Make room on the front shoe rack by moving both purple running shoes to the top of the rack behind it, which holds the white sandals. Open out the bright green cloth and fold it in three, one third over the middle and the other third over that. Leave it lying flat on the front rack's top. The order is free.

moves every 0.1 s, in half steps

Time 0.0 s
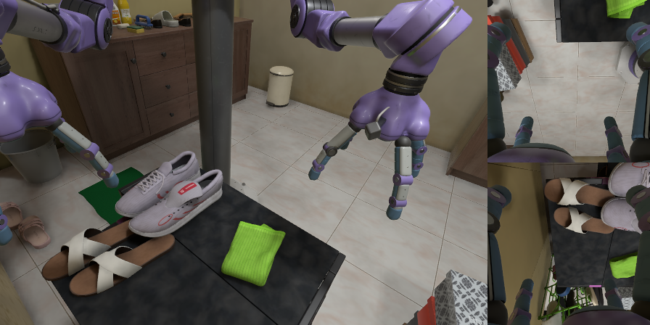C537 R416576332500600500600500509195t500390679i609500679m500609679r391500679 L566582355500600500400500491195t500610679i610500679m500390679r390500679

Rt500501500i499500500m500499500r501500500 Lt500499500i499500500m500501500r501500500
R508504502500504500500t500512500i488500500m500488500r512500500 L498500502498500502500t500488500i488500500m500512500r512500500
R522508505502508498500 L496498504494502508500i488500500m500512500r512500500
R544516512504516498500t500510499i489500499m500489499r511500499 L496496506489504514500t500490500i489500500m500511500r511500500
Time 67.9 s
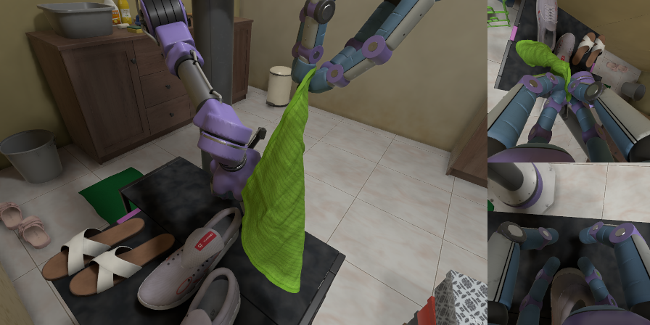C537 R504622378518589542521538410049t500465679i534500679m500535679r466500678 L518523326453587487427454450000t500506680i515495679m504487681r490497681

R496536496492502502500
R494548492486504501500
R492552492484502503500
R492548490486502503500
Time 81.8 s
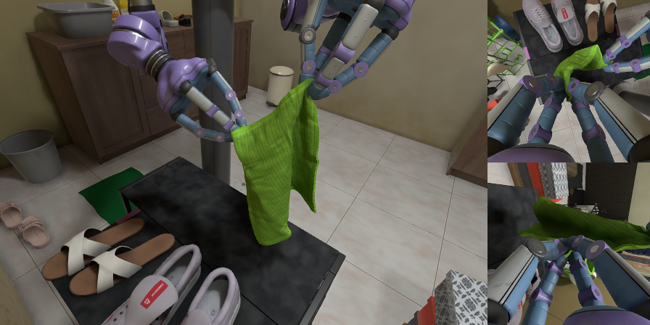C537 R496565366579550463494447415000t500489680i511497682m498509683r487501680 L526534349456588480411461522000t500506680i514494679m503486681r490497681

R492472552515486513500 L512520537482530493500
R492478550518486511500 L512522537482530493500
R492488550518488509500 L512526535484530493500
R492496550518488507500 L512530535484530491500
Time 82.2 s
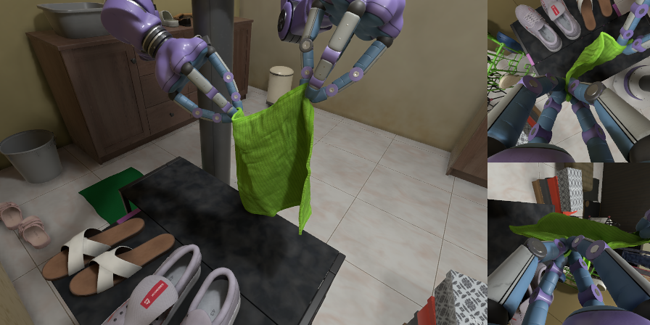C537 R493560377576560476505458410000t500489680i511497682m498509683r487501680 L529539356456587477416470546000t500506680i514494679m503486682r490497681

R492500552518490505500 L512532535484530491500
R490504550518490503500 L510534536484532491500
R492504550518490503500 L512532537484532491500
R492506550520492503500 L512532537484530491500
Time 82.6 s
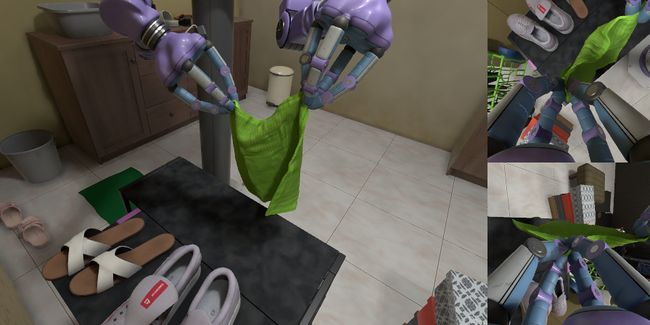C537 R491561388575565488511470405000t500489680i511497682m498509683r487501680 L531546364457587476428483567000t500506680i514494679m502486682r489498681

R492506552520492503500 L512534537484530493500
R492506554518490503500 L512536537484532491500
R492506552518490503500 L514534537484532491500
R492504550520492501500 L512532537486532491500
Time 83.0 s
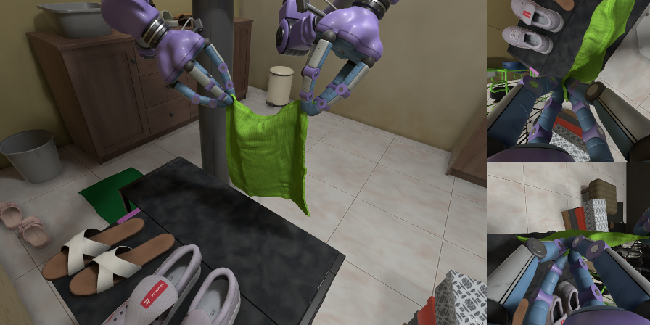C537 R489562400574567500516483403000t500489680i511497682m498509683r487501680 L534553372457587476445496583000t500506680i514494679m502486682r489498681

R492504552520492501500 L512534537486530491500
R492506552518490503500 L512534535484530491500
R492506550518490503500 L512532535484530493500
R494504544516492503500 L513530533486528493500
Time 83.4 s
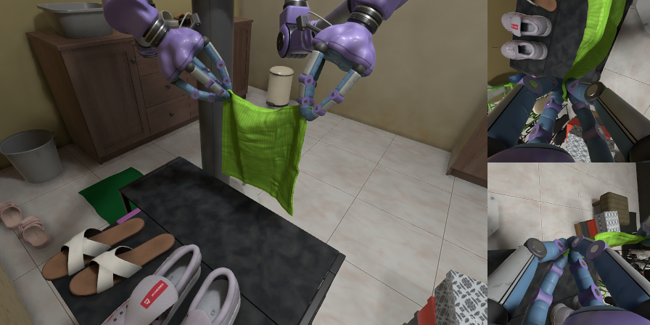C537 R487563411572568513521496402000t500489680i511497682m498509683r487501680 L537561380457587476465509593000t500506680i514494679m502486682r489498682

R495504534514494501500 L509524524490522494500
R497502524510496500500 L505516516494514496500
R498502510 L502506508496506498500
hold
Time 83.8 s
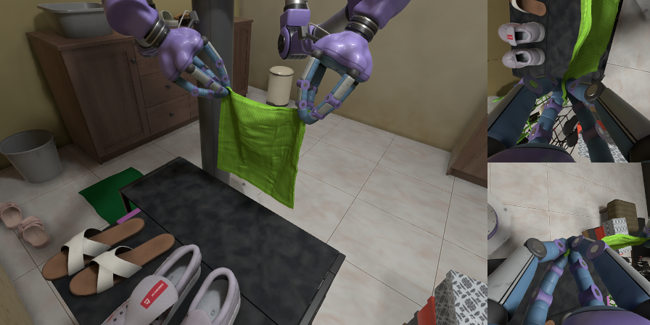C537 R486564416571567519524503403000t500489680i511497682m498509683r487501680 L538564384457587475476515596000t500506680i514494679m502486682r489498682

hold
R500500500 L500500498
hold
hold
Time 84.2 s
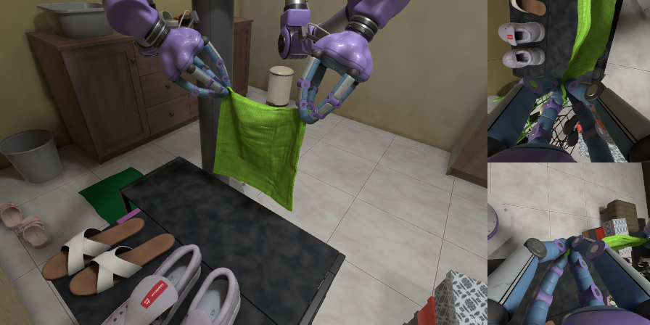C537 R486564417571567520524503403000t500489680i511497682m498509683r487501680 L538564384457587475476516596000t500506680i514494679m502486682r489498682

hold
hold
hold
hold
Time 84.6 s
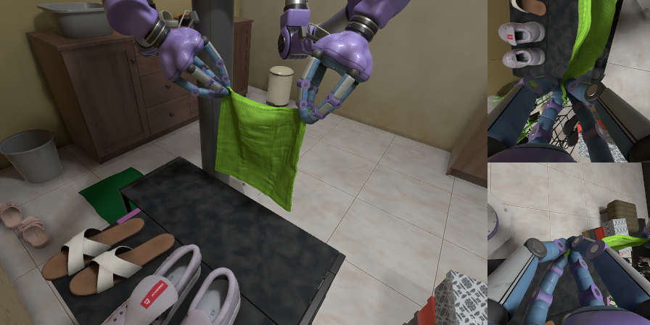C537 R486564417571567520524503403000t500489680i511497682m498509683r487501680 L538564384457587475476515596000t500506680i514494679m502486682r489498682

hold
hold
hold
hold
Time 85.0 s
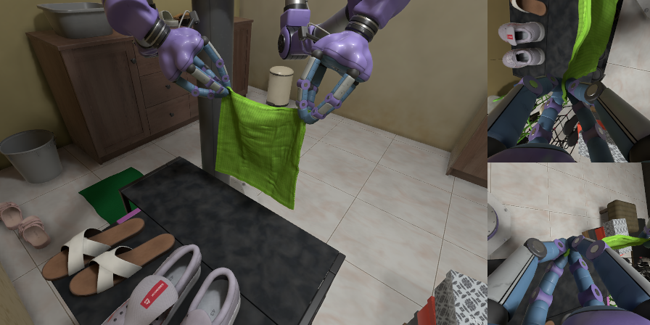C537 R486564417571567520524503403000t500489680i511497682m498509683r487501680 L538564384457587475476515596000t500506680i514494679m502486682r489498682

hold
hold
hold
hold
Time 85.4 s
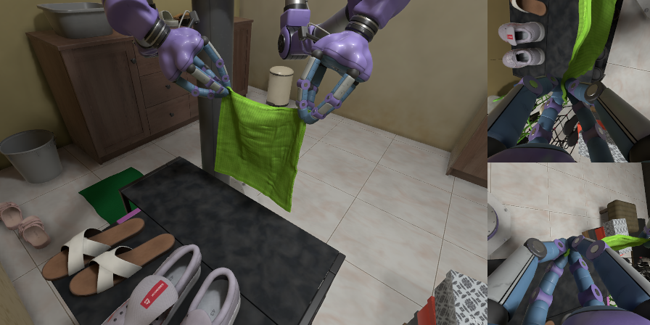C537 R486564417571567520524503403000t500489680i511497682m498509683r487501680 L538564384457587475476515596000t500506680i514494679m502486682r489498682

hold
hold
hold
hold
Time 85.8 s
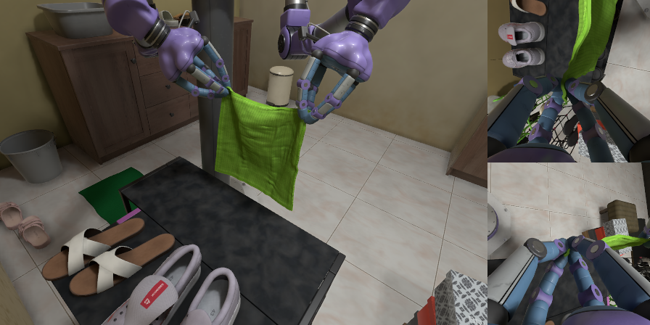C537 R486564417571567520524503403000t500489680i511497682m498509683r487501680 L538564384457587475476515596000t500506680i514494679m502486682r489498682

hold
hold
hold
R502500504502498498500
R504500510504498496500 L502502502
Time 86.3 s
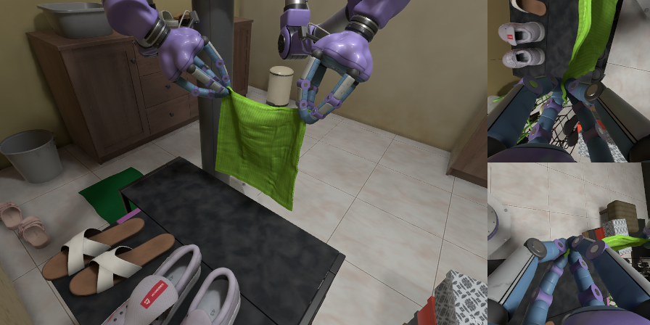C537 R486564417571567520525503403000t500489680i511497682m498509683r487501680 L538564384457587475476515596000t500506680i514494679m502486682r489498682

R505502516506498494500
R507502522508496492500 L504504504
R509506522510496492500 L504508504
R507514520508496496500 L502516504
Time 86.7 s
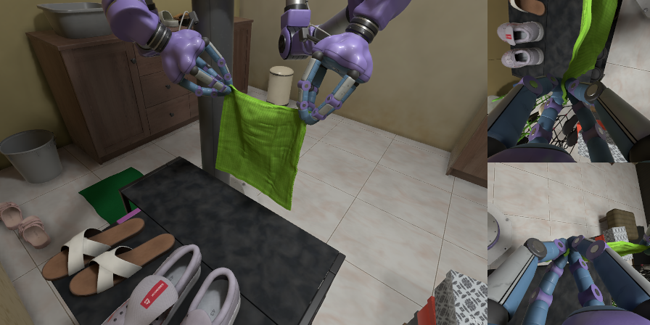C537 R487564421574562526527507404000t500489680i511497682m498509683r487501680 L539565385457587475476516596000t500506680i514494679m502486682r489498682

R502534510504498500500 L500534500
R498554500502500504500 L498552498
R494564494498500508500 L496562498
R492566490496500510500 L494564496
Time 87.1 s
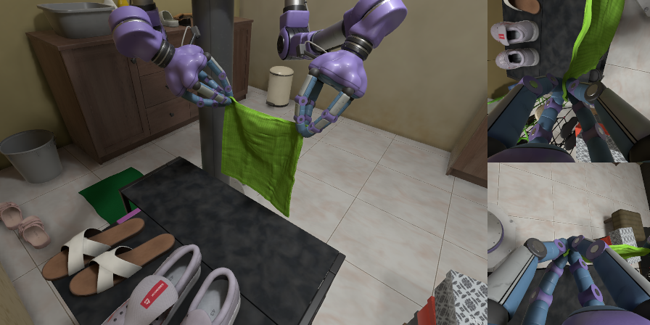C537 R487575422572564527528509404000t500489680i511497682m498509683r487501680 L538575384457587476477515596000t500506680i514494679m502486682r489498682

R485564479493500514500 L489562487
R477562469491502520500 L483562477
R466556456489502528500 L474558465
R460550448487502531500 L464552454
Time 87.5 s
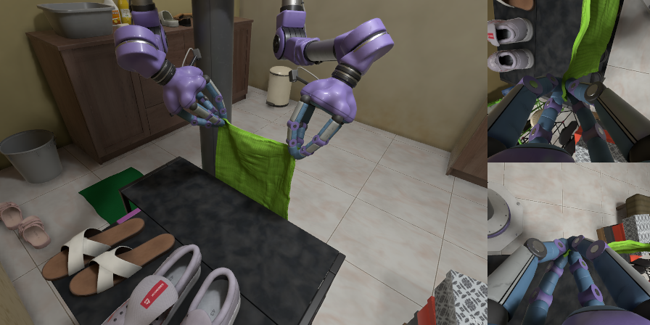C537 R482588416563574523526508404000t500489680i511497682m498509683r487501680 L535589380456587476477515596000t500506680i514494679m502486682r489498682

R456548442487502533500 L458550448
R454546442487502533500 L458548448
R454542442487502531500 L458542448498500500500
R455534440487502531500 L456534444
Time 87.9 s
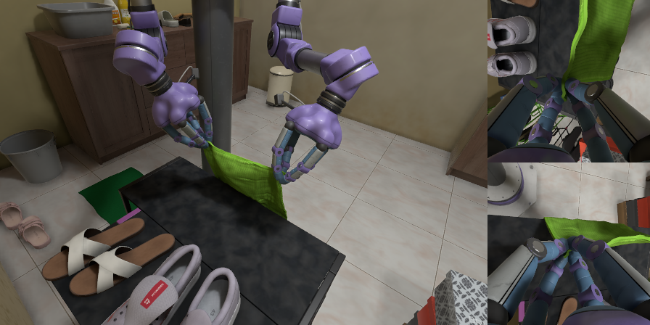C537 R472599403544589515524505403000t500489680i511497682m498509683r487501680 L526599369456587476477515596000t500506680i514494679m502486682r489498682

R453524438487502529500 L453524438500500502500
R451514436489502526500 L449516434502502502500
R449510434489502526500 L447508432502502502500
R449508434489502526500 L445506432
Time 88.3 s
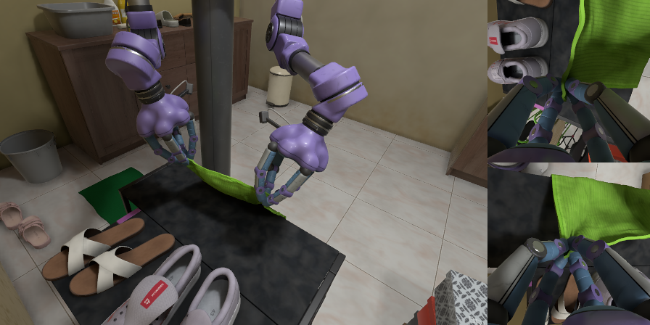C537 R461603389526596507523501403000t500489680i511497682m498509683r487501680 L515604355454586478478513597000t500506680i514494679m502486682r489498682

R451508438489502524500 L449506434
R454506442489502522500 L453506440
R466504456491502516500 L464502454
R479502471494500510500 L477500469
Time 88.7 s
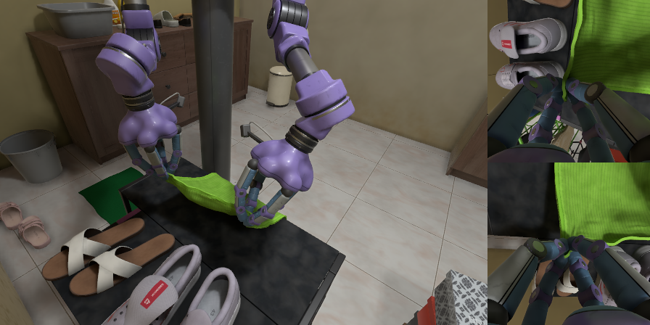C537 R451605376511599501522498402000t500489680i511497682m498509683r487501680 L505606343454586479478512597000t500506680i514494679m502486682r489498682

R489502487498500506500 L489498485
hold
R500500500498500502500 L498500500
R502500500
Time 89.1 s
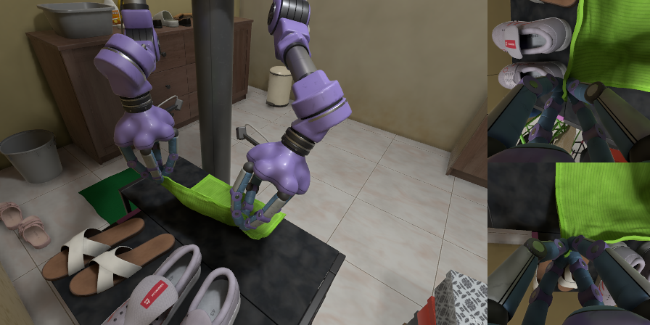C537 R449605374509600500522498402000t500489680i511497682m498509683r487501680 L504605341454586478478513597000t500506680i514494679m502486682r489498682

L500500498
hold
hold
hold
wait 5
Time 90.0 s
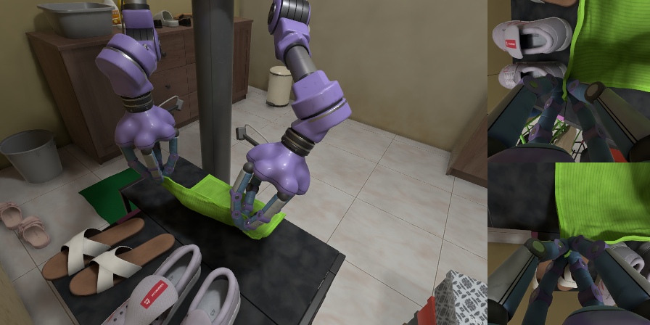C537 R450605374508600499522497402000t500489680i511497682m498509683r487501680 L504606341454586478478513597000t500506680i514494679m502486682r489498682

R500510502 L500510500
R502520504 L502520502
R506538508 L502536502498498498500
R508550510 L504550502496498496500
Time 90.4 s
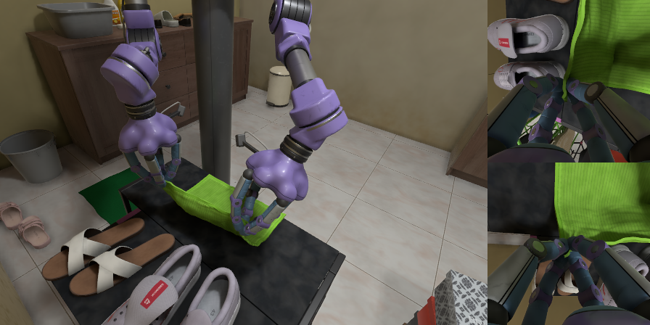C537 R450611376508600499522498402000t500489680i511497682m498509683r487501680 L504611341455586477477514596000t500506680i514494679m502486682r489498682

R509556514 L506556506496498496500
R511556517 L510554510
R513552523 L513552517498498498500
R517548525 L519550521496498498500
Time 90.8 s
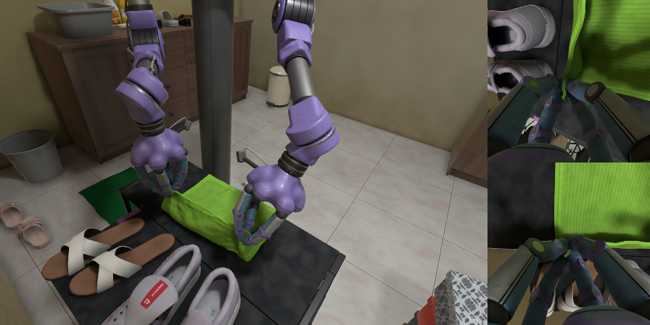C537 R453623380508600499522498402000t500489680i511497682m498509683r487501680 L506623344457587475476516596000t500506680i514494679m502486682r489498682

R519542527500500498500 L521544527
R521536529500500496500 L523536529
R521528529502500492500 L521528529500500500500
R523522533504500490500 L523524533
